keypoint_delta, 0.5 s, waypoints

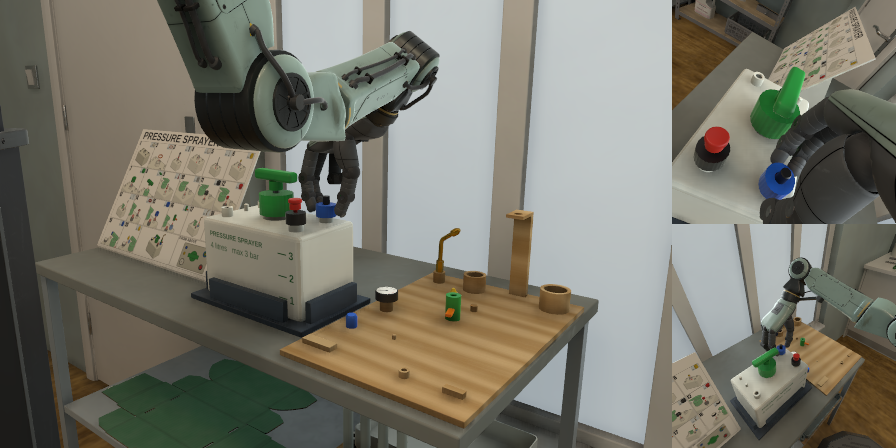R -14 204 950, -10 99 -9, -71 0 70, 35, tips 19 29 149, 31 83 150, 8 84 150, -13 48 80. Base. Camera 385, 0 24 97, 100 1 0

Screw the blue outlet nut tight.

R501500500491501506506501494t500505500i500497500m501493500r500501500 B500500500
